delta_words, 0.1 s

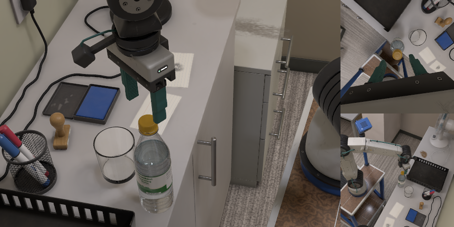R -76 627 661, 0 100 0, -63 0 77, 62. Camera 890, -4 70 71, 100 6 0

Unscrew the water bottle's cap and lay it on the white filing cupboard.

R left 2 down 2 away 2 cw 2
